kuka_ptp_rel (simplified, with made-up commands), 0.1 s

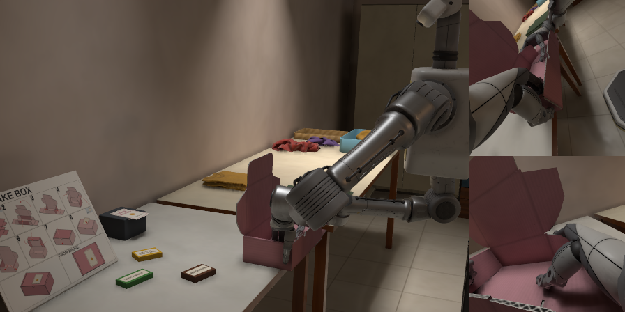R joints -9 13 -22 107 52 -20 14, 519 -74 811, 29 84 -46, 94 -15 31, 74, tips 12 12 134, 24 103 135, 7 101 135, -12 97 131. L joints 31 60 -75 126 36 -39 13, 430 147 816, 1 0 -100, -37 93 0, 24, tips 17 -37 131, 25 -73 134, 7 -82 135, -11 -88 131. Torso joints 800. Base. Camera -40 1653 1429, 38 -90 -19, -92 -40 2

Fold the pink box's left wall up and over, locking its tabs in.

R: GRIP(84.8)
L: PTP_REL {A1 2.69, A2 0.48, A3 -2.13, A4 -0.66, A5 4.40, A6 1.76, A7 -4.68}
L: GRIP(0.0)
L: SET_thumb({thumb_x 0.3, thumb_y -3.5, thumb_z -2.4})
L: SET_index({index_x -1.0, index_y 3.3, index_z -1.9})
L: SET_middle({middle_x -0.5, middle_y 1.6, middle_z -1.3})
L: SET_ring({ring_x 0.1, ring_y 3.2, ring_z 0.0})
